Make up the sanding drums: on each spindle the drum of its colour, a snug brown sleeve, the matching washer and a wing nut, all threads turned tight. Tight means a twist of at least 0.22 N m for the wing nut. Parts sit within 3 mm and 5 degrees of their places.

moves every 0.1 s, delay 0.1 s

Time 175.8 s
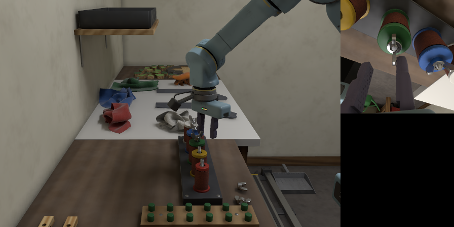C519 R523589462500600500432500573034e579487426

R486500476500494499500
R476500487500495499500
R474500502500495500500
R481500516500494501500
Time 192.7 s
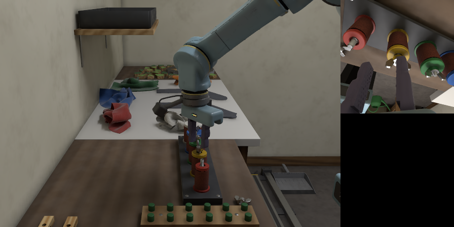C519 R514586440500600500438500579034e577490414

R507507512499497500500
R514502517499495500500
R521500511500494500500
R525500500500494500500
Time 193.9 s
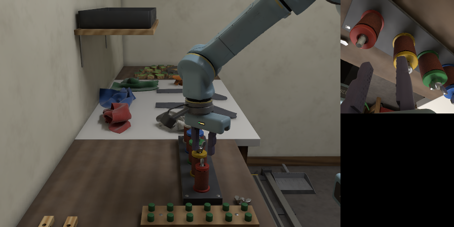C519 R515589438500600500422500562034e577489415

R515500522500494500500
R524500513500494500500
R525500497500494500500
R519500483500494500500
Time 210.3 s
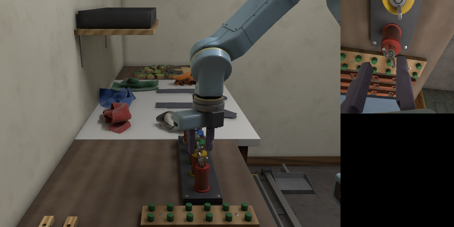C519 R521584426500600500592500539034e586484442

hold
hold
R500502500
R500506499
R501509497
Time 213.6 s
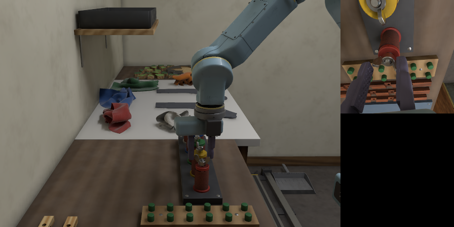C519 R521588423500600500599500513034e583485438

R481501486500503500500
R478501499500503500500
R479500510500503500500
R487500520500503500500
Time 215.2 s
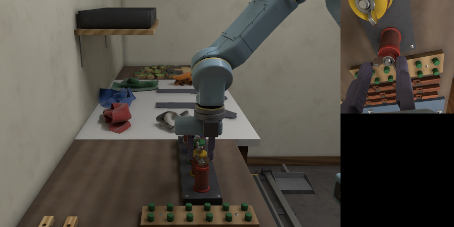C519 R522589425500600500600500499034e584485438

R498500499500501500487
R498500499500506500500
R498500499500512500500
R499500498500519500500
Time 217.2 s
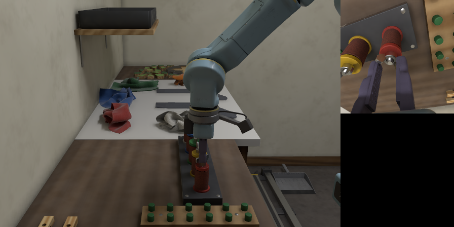C519 R518589422500600500480500402021e581486421

R497500501500527500500
R497500502500527500500
R498500502500528500500
R498500502500528500500
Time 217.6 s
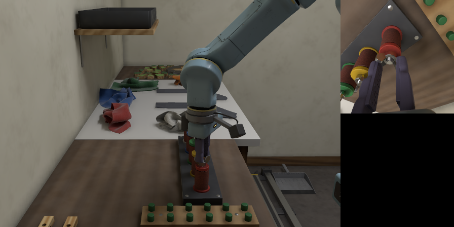C519 R517589422500600500442500419021e581486418

R498500503500527500500
R498500503500527500500
R498500503500528500500
R499500503500528500500
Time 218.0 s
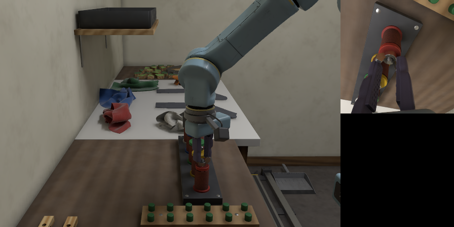C519 R516589423500600499413500450021e580487414

R500500503500527500500
R500500502500521500500
R500500502501515500500
R500500501501508500500
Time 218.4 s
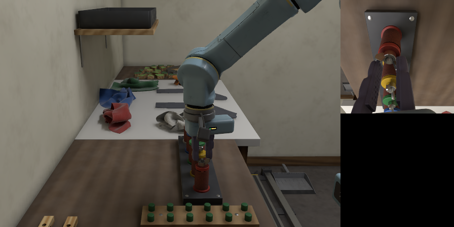C519 R516589424500600500402499478021e580488412

R500500501500503500500
hold
hold
R501498500500498500513
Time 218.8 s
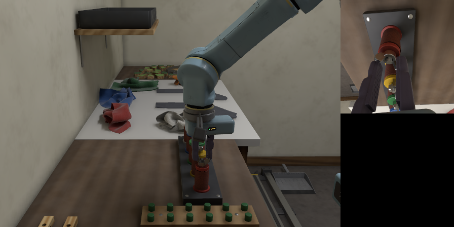C519 R515589424499600500401499483021e580488411

R501495500500497500500
R500491500500496500500
R499490500500496500500
R498492500500497499500
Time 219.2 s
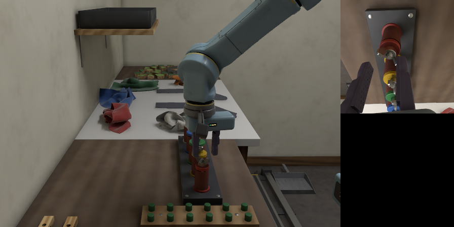C519 R516586424499600500402499479034e581487411

R498493499500498500500
R498496499500499500500
R500499500
hold
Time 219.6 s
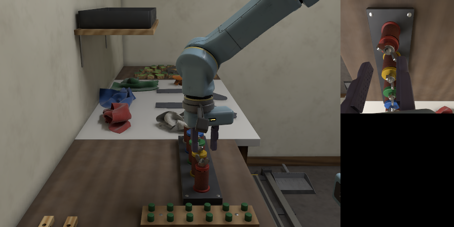C519 R515584424500600500403500476034e582486411

hold
R501500499500491500500
R501501497500481500500
R502502496500471500500
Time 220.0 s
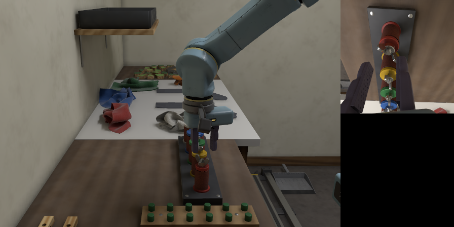C519 R515584424500600500407500463034e582486413

R503502495500462500500
R503501496500459500500
R504500497500459500500
R504500497500459500500
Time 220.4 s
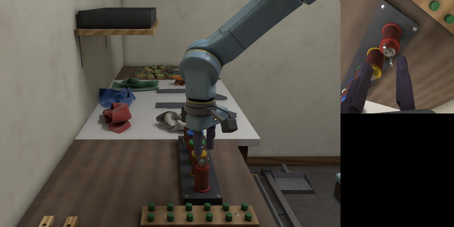C519 R517585422500600500444500417034e583485417

R504500498500459500500
R505500499500458500500
R505500499500458500500
R505500500500459501500
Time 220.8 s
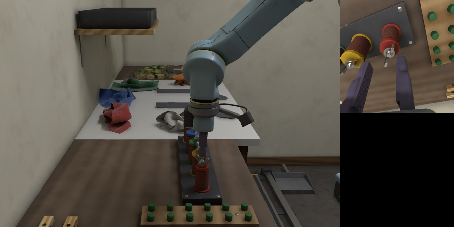C519 R519585421500600500504500400034e584484423

R504501501500459500500
R505500502500458500500
R504500502500459500500
R504499503500459500500
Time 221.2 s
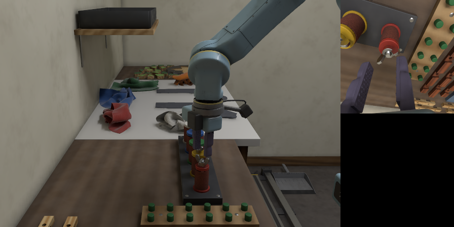C519 R521585422500600500561500421034e585483428

R503500504500459500500
R502500504500459500500
R502500504500459500500
R501500505500459500500
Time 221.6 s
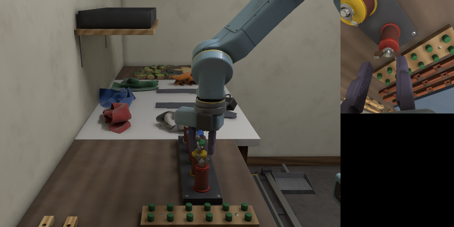C519 R522585423500600500596500473034e586483434

R501500505500459500500
R500500505500458500500
R499501505500460500500
R498503504500466500500
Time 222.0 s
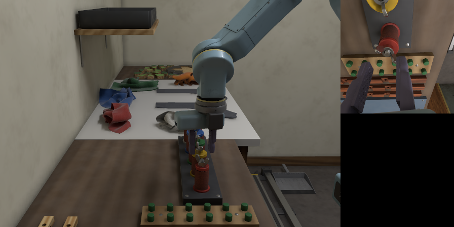C519 R522585425500600500596500527034e586484439

R499505503500475500500
R500507501500487500500
R500509500500496500500
R499509499
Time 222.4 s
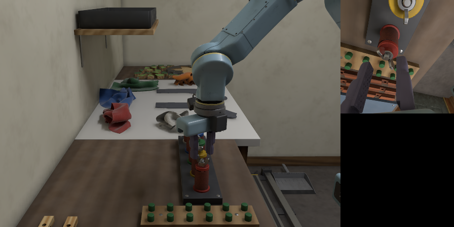C519 R521588426500600500583500555034e584486443

R500507500
hold
R500501500
hold
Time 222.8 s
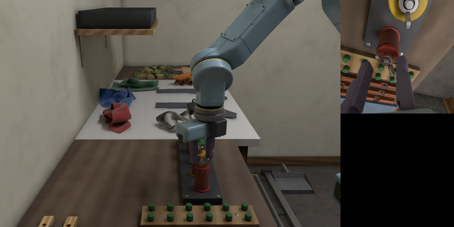C519 R521590426500600500583500555034e583486443

hold
R500500497500504500500
R500500494500510500500
R500500494500521500500
R500500498500530500500
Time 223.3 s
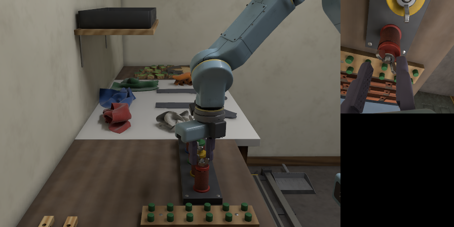C519 R521590425500600500589500545034e583486441

R499499500500529500500
R499500501500525500487
R500500500500520500500
R500500499500516500500
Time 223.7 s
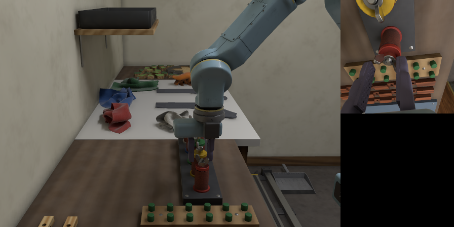C519 R521590424500600500600500502022e583485437

R500500498500520500500
R500500498500525500500
R500500498500527500500
R500500498500527500500
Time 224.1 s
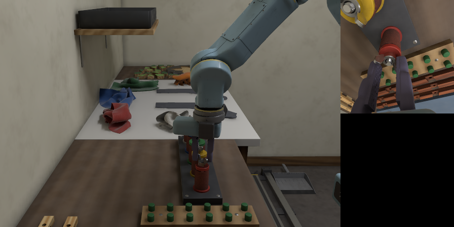C519 R521590423500600500595500468022e583485434

R499500498500527500500
R499500498500528500500
R499500498500528500500
R499500499500528500500
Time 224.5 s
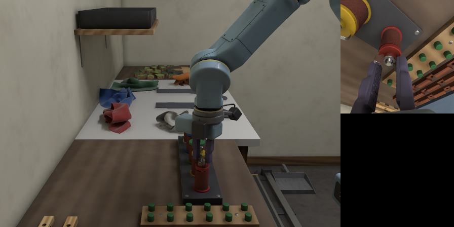C519 R520590423500600500573500432022e583485430

R499500499500528500500
R499500498500527500500
R498500498500528500500
R498500499500528500500
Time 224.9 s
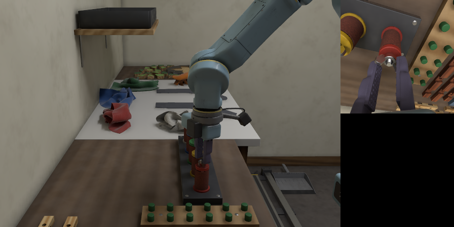C519 R519590422499600500538500408022e582485426

R498500499500527499500
R498499499500528499500
R498500499500528500500
R498500500500527500500
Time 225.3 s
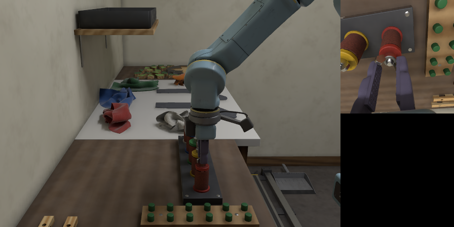C519 R518589422500600500497500400022e582486422

R498500500500527500500
R498500500500528500500
R498500500500528500500
R498500501500528500500
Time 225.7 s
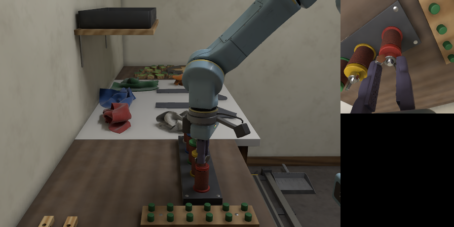C519 R518589422500600500461500408022e581486419

R498500501500527500500
R498500501500527500500
R498500502500528500500
R498500502499528500500
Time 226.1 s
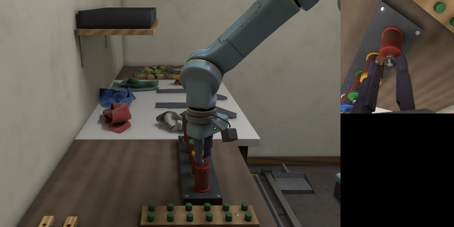C519 R517589423500600500424500435022e580487414

R499500502499528500500
R499500502500527500500
R499500502500522500500
R499500501500516500500
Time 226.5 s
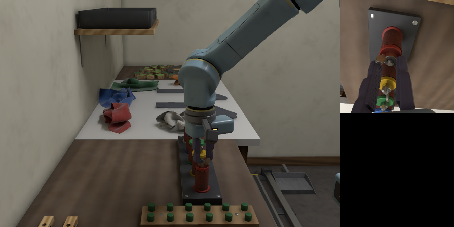C519 R516589423500600500405500469021e580488411

R500500501500509500500
hold
hold
R500498500500498500513
